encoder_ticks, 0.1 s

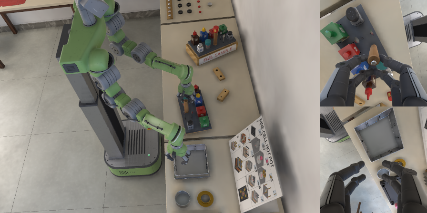R joints 45 2 85 29 114 155 91, 410 -529 228, 0 0 -100, 92 -39 0, 40, tips 19 -28 146, 18 28 147, -18 28 146, -18 -28 146. L joints -37 6 79 14 42 -122 56, 476 -103 136, 0 0 -100, -92 40 0, 19, tips 18 17 146, 18 -17 146, -18 -5 141, -18 5 142. Torso joints 738. Base. Camera 464 -1173 1612, -8 57 -82, 99 -1 -11
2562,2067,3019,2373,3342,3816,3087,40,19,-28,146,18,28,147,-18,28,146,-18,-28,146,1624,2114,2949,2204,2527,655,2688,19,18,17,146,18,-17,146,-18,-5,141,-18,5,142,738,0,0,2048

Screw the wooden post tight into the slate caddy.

2562,2067,3018,2373,3342,3816,3088,40,18,-28,146,18,28,147,-18,28,147,-18,-28,146,1624,2145,2888,2249,2540,632,2365,4,18,-13,130,18,23,122,-18,22,124,-18,-22,124,738,0,0,2048
